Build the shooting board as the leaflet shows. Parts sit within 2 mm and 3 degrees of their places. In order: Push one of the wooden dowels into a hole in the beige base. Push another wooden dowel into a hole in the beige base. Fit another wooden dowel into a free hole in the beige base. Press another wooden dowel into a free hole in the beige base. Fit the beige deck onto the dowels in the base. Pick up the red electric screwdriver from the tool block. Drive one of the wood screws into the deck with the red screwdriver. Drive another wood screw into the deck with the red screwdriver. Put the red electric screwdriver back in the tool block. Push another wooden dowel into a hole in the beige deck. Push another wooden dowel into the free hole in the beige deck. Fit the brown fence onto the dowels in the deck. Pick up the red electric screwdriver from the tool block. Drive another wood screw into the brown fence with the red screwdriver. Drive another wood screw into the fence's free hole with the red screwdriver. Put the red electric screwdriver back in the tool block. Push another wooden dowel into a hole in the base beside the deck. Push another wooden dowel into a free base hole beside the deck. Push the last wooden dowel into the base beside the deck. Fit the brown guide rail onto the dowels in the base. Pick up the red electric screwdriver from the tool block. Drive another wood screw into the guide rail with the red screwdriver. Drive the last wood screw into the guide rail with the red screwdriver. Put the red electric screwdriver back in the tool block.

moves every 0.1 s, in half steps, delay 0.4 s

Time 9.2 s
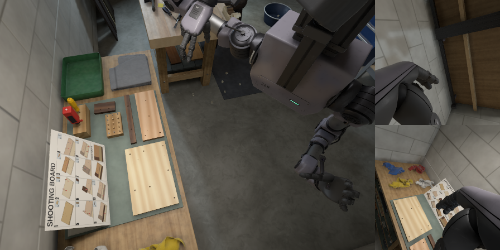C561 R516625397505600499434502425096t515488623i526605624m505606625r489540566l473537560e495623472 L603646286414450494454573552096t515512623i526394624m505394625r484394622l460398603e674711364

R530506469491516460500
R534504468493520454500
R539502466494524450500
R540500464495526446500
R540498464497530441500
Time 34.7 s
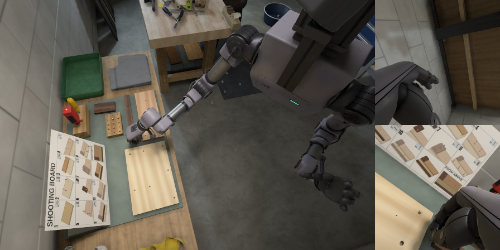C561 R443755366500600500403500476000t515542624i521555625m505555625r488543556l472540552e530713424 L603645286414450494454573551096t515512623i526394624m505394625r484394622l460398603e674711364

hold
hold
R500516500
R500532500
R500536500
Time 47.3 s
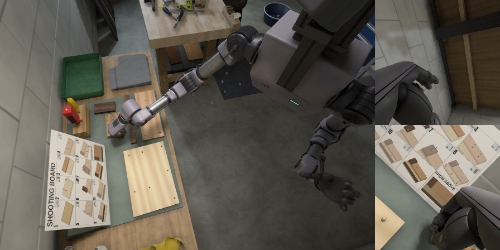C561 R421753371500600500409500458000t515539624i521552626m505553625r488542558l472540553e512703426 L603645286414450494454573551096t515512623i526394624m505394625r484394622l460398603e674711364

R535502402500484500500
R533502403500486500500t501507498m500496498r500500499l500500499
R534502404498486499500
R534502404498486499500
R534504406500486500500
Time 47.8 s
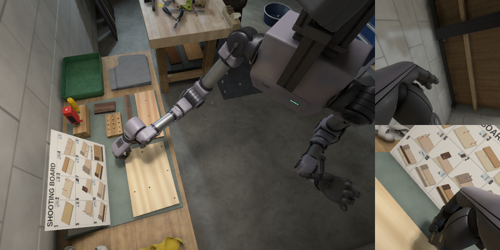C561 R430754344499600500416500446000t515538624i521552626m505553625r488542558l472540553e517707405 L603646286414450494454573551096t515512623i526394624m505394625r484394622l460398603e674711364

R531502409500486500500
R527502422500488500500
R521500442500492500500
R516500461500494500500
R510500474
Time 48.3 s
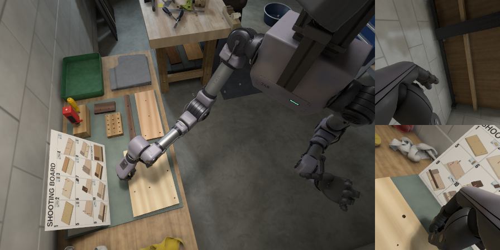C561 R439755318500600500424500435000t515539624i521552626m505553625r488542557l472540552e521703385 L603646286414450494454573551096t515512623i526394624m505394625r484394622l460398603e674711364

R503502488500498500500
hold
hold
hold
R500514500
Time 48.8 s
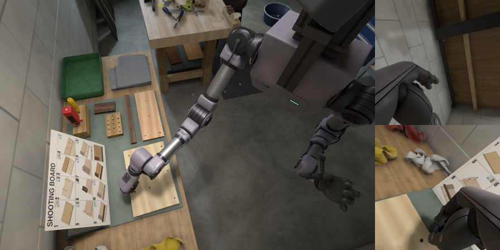C561 R444755305500600500428500431000t515539624i521552626m505553625r488542557l472540552e523698374 L603646286414450494454573551096t515512623i526394624m505394625r484394622l460398603e674711364

R500530500
R500536500
R500532500
R500522500
R500514500
R498510499
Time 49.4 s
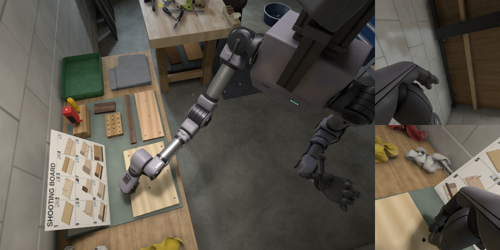C561 R444758305500600500428500430000t515539624i521552626m505553625r488542557l472540552e522697374 L603646286414450494454573551096t515512623i526394624m505394625r484394622l460398603e674711364

R500508500
R500506500
R502506501
R502506501
Rt500508497i500496498m500496498r500501499l500501499
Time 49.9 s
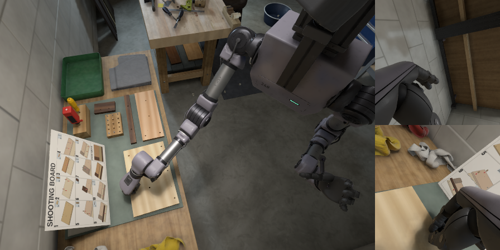C561 R444764305500600500428500430000t515539624i521552626m505553625r488542557l472540552e521696372 L603646286414450494454573551096t515512623i526394624m505394625r484394622l460398603e674711364

R502506501t501508497i500495498
hold
hold
hold
R501502502t500505499i500497499m500498499
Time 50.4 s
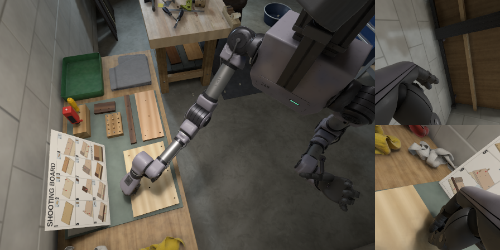C561 R444765305500600500428500430000t515539624i521552625m505552625r488542557l472540552e521696372 L603646286414450494454573551096t515512623i526394624m505394625r484394622l460398603e674711364

R501500502t500501500i500499500m500499500
Rt500499500i500501500m500501500
R500498500
R500492500t500499500i500501500
R500484500t500499500m500501500
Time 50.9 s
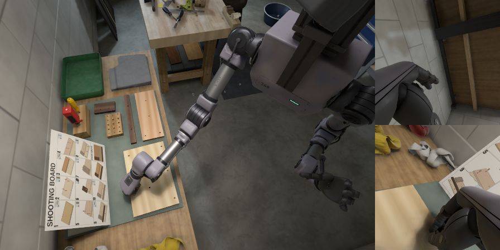C561 R444765305500600500428500430000t515539624i521552625m505552625r488543556l472540551e521696372 L603646286414450494454573551096t515512623i526394624m505394625r484394622l460398603e674711364

R496478499t500496500i500503499m500503499
R491480495t500494500i501509499m500508499r500498504l500499503
R481488488i501508500m500507500r500499505l500499504
R475496484t500498501m500504501r500499505l500499504
R484504491r500499505l500499504
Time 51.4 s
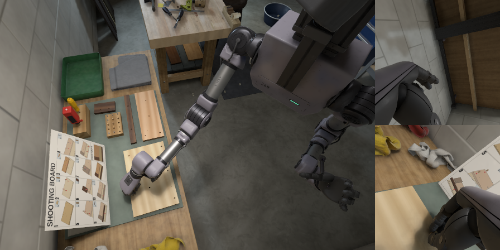C561 R444764305500600500428500430002t515537624i521554626m505554625r488543556l472540551e521696373 L603646286414450494454573551096t515512623i526394624m505394625r484394622l460398603e674711364

R497510497r500499504l500499504
R502516501r500499504l500499503
R502518501t500500499l500499502
R505520504t500501499
R510526507
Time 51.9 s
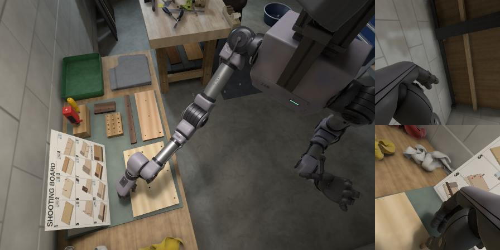C561 R440761303500600500428500430015t515532625i522562625m505562625r488541562l473539556e517691369 L603645286414450494454573551096t515512623i526394624m505394625r484394622l460398603e674711364

R512528510
R512530510t500502500
hold
Rt500500501
R512524510
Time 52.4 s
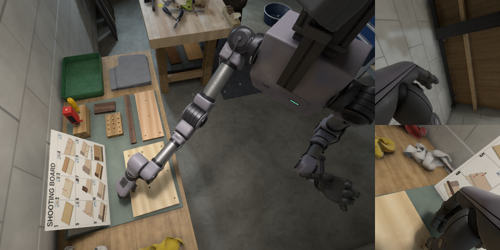C561 R439763303500600500428500430016t515531624i522562625m505561625r489540566l473538559e516690368 L603646286414450494454573551096t515512623i526394624m505394625r484394622l460398603e674711364

Rt500499501
hold
hold
Rt500497501
hold
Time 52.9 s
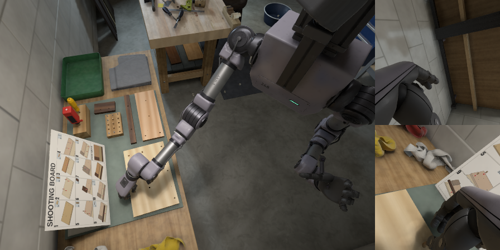C561 R440764303500600500428500430013t515534624i522562625m505561625r489540566l473538559e517690368 L603646286414450494454573551096t515512623i526394624m505394625r484394622l460398603e674711364

hold
Rt500496501
hold
hold
Rt500496502
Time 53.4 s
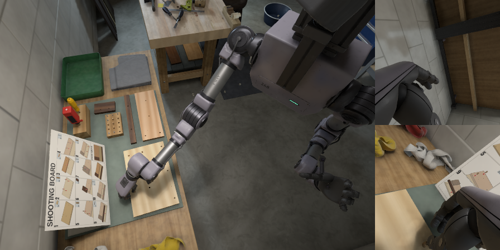C561 R440764303500600500428500430013t515534624i522562625m505561625r489540566l473538559e517690368 L603646286414450494454573551096t515512623i526394624m505394625r484394622l460398603e674711364

hold
R510524507
hold
Rt500496501
hold
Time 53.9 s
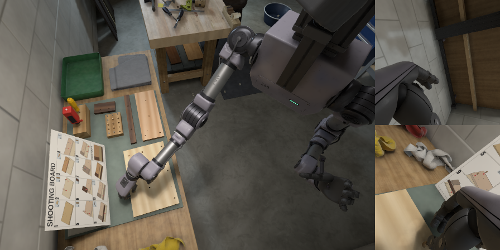C561 R440764303500600500428500430013t515534624i522562625m505561625r489540566l473538559e517690368 L603646286414450494454573551096t515512623i526394624m505394625r484394622l460398603e674711364

hold
R507510504t500495501
R504494501
R500472500
R497454503t500499500
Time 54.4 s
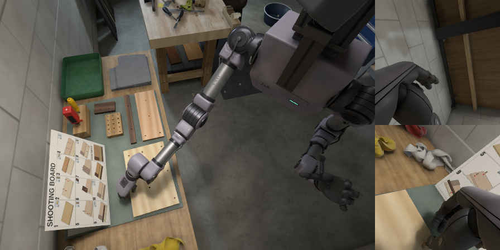C561 R439764303500600500428500430014t515533624i522562625m505561625r489540566l473538559e517690368 L603645286414450494454573551096t515512623i526394624m505394625r484394622l460398603e674711364

R489452524498504501500t500503499
R482462549500508500500
R472478575500512500500
R463490591500516500500
R462498601500516500500
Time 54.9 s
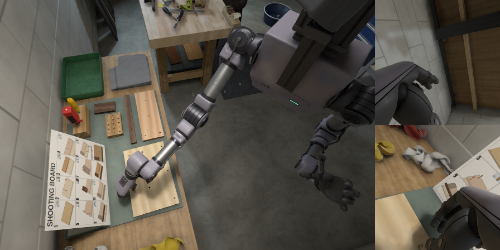C561 R439758303500600500428500430018t515529625i522562625m505561625r489540566l473538559e518692370 L603645286414450494454573551096t515512623i526394624m505394625r484394622l460398603e674711364

R461498599500516500500
R459500603501516498500
R459500603501516498500
R458498602500516500500
R461498599500516500500
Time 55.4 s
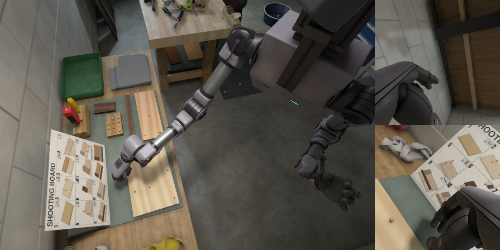C561 R432752324499600500421499439015t515532624i522562625m505561625r489540566l473538559e517701386 L603645286414450494455573551096t515512623i526394624m505394625r484394622l460398603e674711364

R460498601500516500500
R460500601500516500500
R461498599500516500500
R461498599502516501500
R460498601502516501500
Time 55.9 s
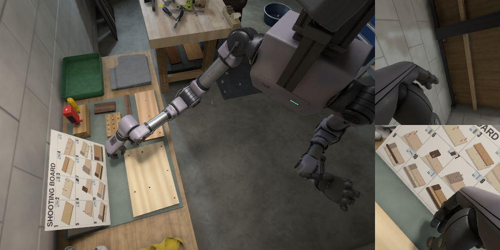C561 R421752351500600499412500452015t515532624i522562625m505561625r489540566l473538559e511703406 L603645286414450494455573551096t515512623i526394624m505394625r484394622l460398603e674711364

R462498595500516500500
R468498582500514500500
R475500565500510500500
R482500547500508500500
R487500530
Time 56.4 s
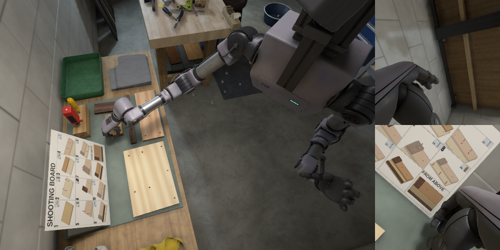C561 R410751378500600500406500466015t515532624i522562625m505561625r489540566l473538559e506699423 L603645286414450494455573551096t515512623i526394624m505394625r484394622l460398603e674711364

R494500515
hold
R501500498500502500500
hold
hold
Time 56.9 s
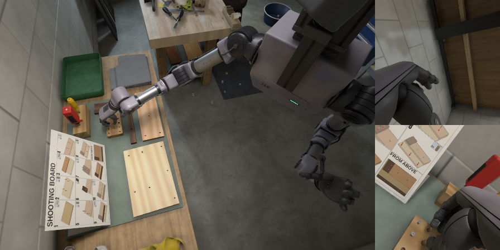C561 R404751394500600499403500474015t515532624i522562625m505561625r489540566l473538559e503695432 L603646286414450494455573551096t515512623i526394624m505394625r484394622l460398603e674711364

hold
R500514500
R500528500
R502540501
R500542500
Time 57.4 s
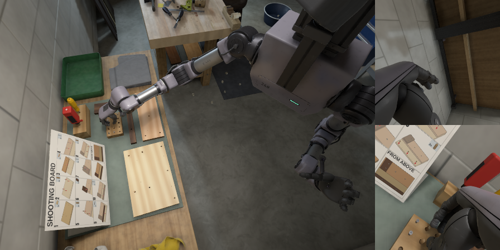C561 R403751395500600500403500475015t515532624i522562625m505561625r489540566l473538559e502695432 L603646286414450494454573551096t515512623i526394624m505394625r484394622l460398603e674711364

R500540500
R500530500
R500520500
R500512500
hold
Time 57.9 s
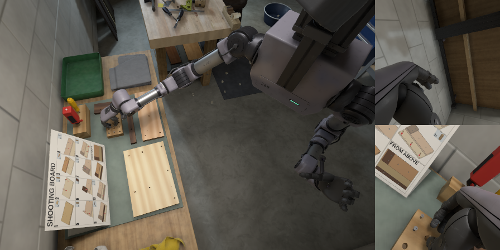C561 R404759395500600500403500475015t515532624i522562625m505561625r489540566l473538559e503696428 L603646286414450494454573551096t515512623i526394624m505394625r484394622l460398603e674711364

hold
hold
Ri500499500
Rt500503500i500496500m500496500
Rt500505500i500495500m500495500
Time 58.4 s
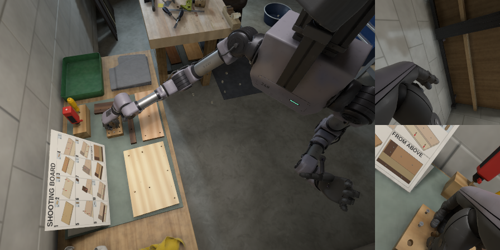C561 R403764395500600500403500475015t515532624i522562625m505561625r489540566l473538559e503696424 L603646286414450494454573551096t515512623i526394624m505394625r484394622l460398603e674711364

Ri499494500m500495500
Rt500504500i499494500m500495500
Rt500504500i499494500m500495500
Rt500504500m500495500
Rt500501499i500498499m500499499
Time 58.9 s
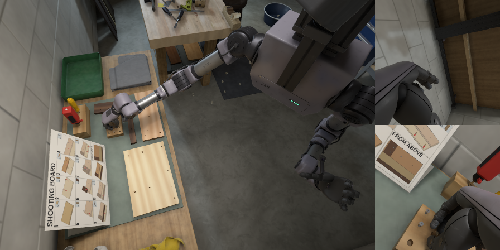C561 R403764395500600500403500475010t515534624i521559626m505558626r489540566l473538559e503696424 L603646286414450494454573551096t515512623i526394624m505394625r484394622l460398603e674711364

Rt500506498i500497498m500498498r500500499l500500499
Rt501509496i500496498m500497497r500500497l500500497
Rt501509497
Rr500500497
Rt500506498m500496498r500500497l500500498
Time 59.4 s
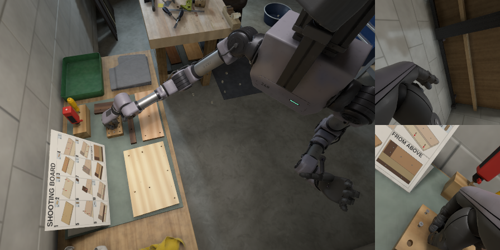C561 R403763395500600500403500475001t515537625i521553626m505553626r489540566l473538559e503696424 L603646286414450494454573551096t515512623i526394624m505394625r484394622l460398603e674711364

R502482501l500500498
R502462499r500500497l500500498
R510450486502498501500l500501498
R523450465500496500500r500501497l500501498
R535470450500488500500
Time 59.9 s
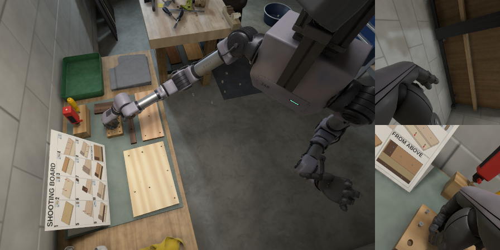C561 R403764395500600500403500475000t515539624i521552625m505554625r489540562l473538556e503696424 L603646286414450494454573551096t515512623i526394624m505394625r484394622l460398603e674711364

R543488438500480500500t501507498r500501498l500501498
R553502426500476500500
R555504418498476499500r500501498
R558504415499476498500
R558502417500478500500
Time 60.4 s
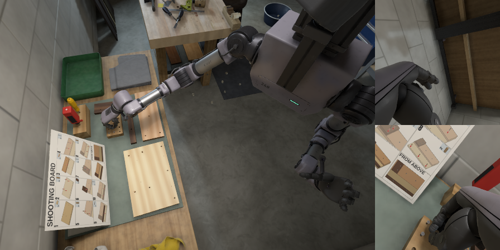C561 R408753388499600500404499471000t515539624i521552625m505554625r488541558l473539553e505698430 L603646286414450494454573551096t515512623i526394624m505394625r484394622l460398603e674711364

R560502416500478500500
R560504416500478500500
R558504415500478500500
R558502415499478498500
R558504415499476498500
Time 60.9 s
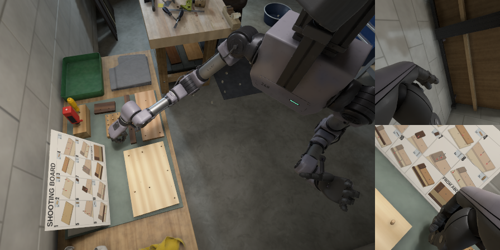C561 R423753367499600500413499451000t515539624i521552625m505554625r488542556l472539551e513704423 L603646286414450494454573551096t515512623i526394624m505394625r484394622l460398603e674711364

R558504415500476500500
R559504413500478500500
R560502416500478500500
R557502419500478500500
R557504419500478500500
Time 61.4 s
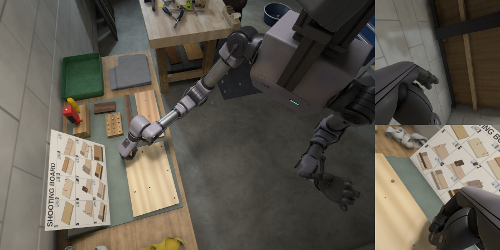C561 R439754344500600500425500434000t515539624i521552625m505554625r488542555l472539551e522709409 L603646286414450494454573551096t515512623i526394624m505394625r484394622l460398603e674711364

R550502427500480500500
R540502443500484500500
R528502460500490500500
R519500472498494499500
R510500486499496498500
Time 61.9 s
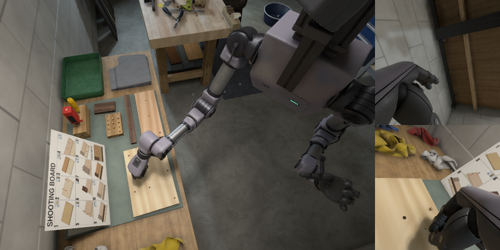C561 R455755321499600500441500420000t515539624i521552625m505554625r488542555l472539551e531710392 L603646286414450494454573551096t515512623i526394624m505394625r484394622l460398603e674711364

hold
hold
hold
hold
R498516499
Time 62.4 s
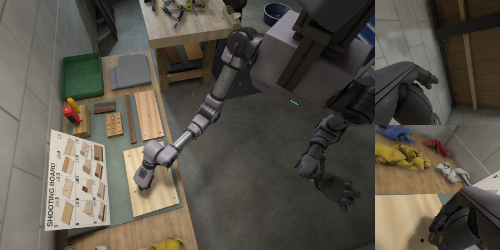C561 R462755311500600500448500414000t515539624i521552625m505554625r488542555l472539551e535709385 L603646286414450494454573551096t515512623i526394624m505394625r484394622l460398603e674711364

R498530499
R498536499
R499532498
R501524498
R500514500
R500510500
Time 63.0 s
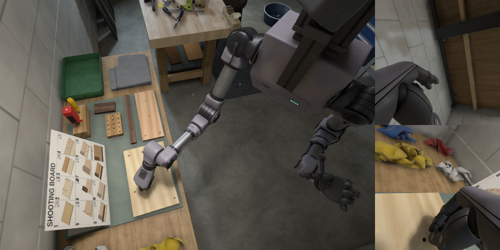C561 R462759311500600500449500414000t515539624i521552625m505554625r488542555l472539551e534709384 L603646286414450494454573551096t515512623i526394624m505394625r484394622l460398603e674711364

R500506500
R500506500
R502508501
R502506501
R500506500
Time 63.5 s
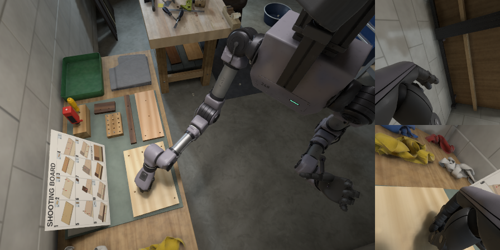C561 R462764311500600500448500414000t515539624i521552625m505554625r488542555l472539551e534708384 L603646286414450494454573551096t515512623i526394624m505394625r484394622l460398603e674711364

hold
hold
hold
R499500502t500506498m500498499l500501500
Rt500503499i500499500m500499500
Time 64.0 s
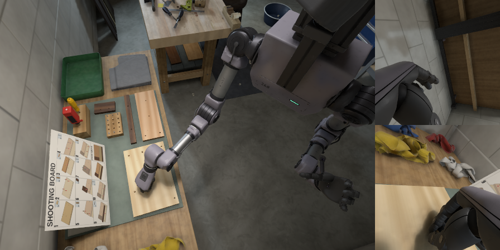C561 R462766311500600500448500414000t515539624i521551625m505553624r488542555l472539551e534708384 L603646286414450494454573551096t515512623i526394624m505394625r484394622l460398603e674711364

R500498500t500499500i500501500m500500499l500499500
R500496500m500501500l500499500
R500490500t500499500
R500484500t500499500i500501500m500501500
R497480497t500498500i500502500m500502500
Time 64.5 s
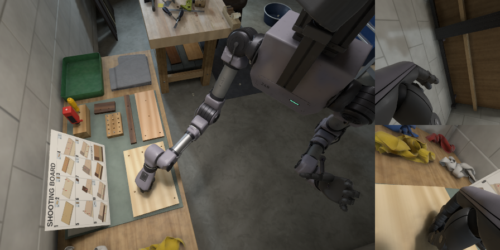C561 R462766311500600500449500414000t516539624i521552625m505553624r488542555l472540551e534708384 L603646286414450494454573551096t515512623i526394624m505394625r484394622l460398603e674711364

R492480493t500495500i501507500m500505500r500499502l500500502
R486488485i501508500m500505500r500499505l500499505
R480498482m500504500r500497506
R486504485r500498506l500499505
R495508496r500499505l500499504
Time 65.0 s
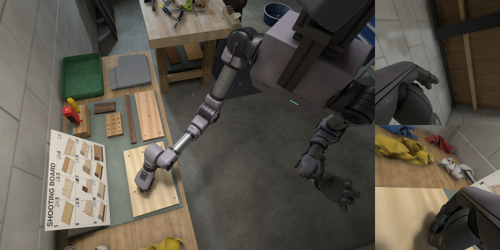C561 R462763311500600500448500414003t515537624i521553625m505556625r488542555l472539551e534708384 L603646286414450494454573551096t515512623i526394624m505394625r484394622l460398603e674711364

R502514501r500500504
R504518501
R505522504t499500501m500501501
R508526507
R510528509t499500501
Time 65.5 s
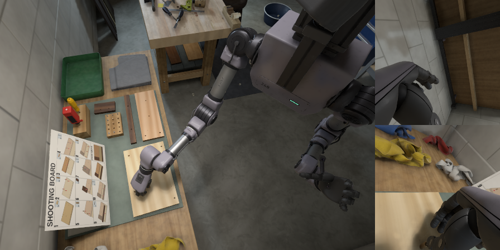C561 R458762307500600500448500414014t515532624i522561625m505561625r489539563l473538558e530706381 L603646286414450494454573551096t515512623i526394624m505394625r484394622l460398603e674711364

R512530510
R510528509
hold
Rt499497501
hold
